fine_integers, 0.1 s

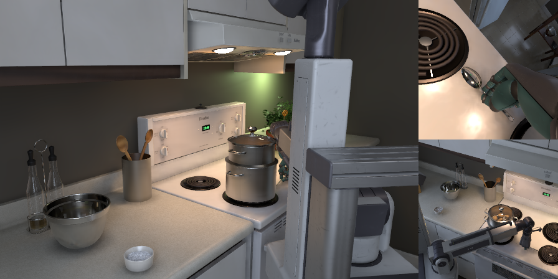R 684 -19 20, 26 32 -91, -51 -76 -41, 0, tips 16 40 122, 23 55 121, 6 54 122, -8 28 66, -17 31 57. Camera -775 485 538, 97 -11 -22, -11 -99 0
68445,-1859,2025,-26196,8162,-2174,0,1560,4021,12160,2299,5490,12101,611,5372,12231,-795,2821,6559,-1687,3083,5724

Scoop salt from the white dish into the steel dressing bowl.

68470,-1865,2427,-26205,8169,-2162,0,1563,5103,11673,2240,5165,11996,567,4919,12003,-801,2896,6315,-1618,3018,5827
